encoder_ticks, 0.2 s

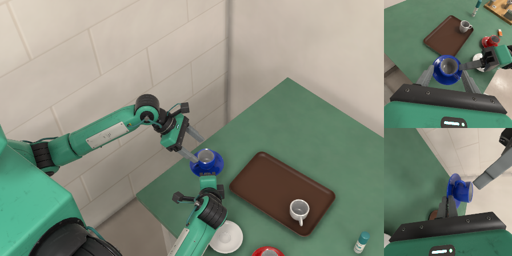R joints -1 2 -4 107 -141 57 -132, 584 -119 106, 67 56 -50, 38 32 87, 3. L joints 30 8 -36 94 -137 74 -23, 616 -55 172, 29 -62 -73, -90 -43 1, 71. Torso joints 770. Camera -41 -619 1326, 48 42 -77, 62 -79 -5
2035,2070,2002,3266,441,2692,543,3,2393,2138,1634,3123,484,2890,1790,71,770

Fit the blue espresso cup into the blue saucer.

2041,2075,2012,3255,448,2686,542,0,2397,2181,1677,3188,528,2951,1793,71,770
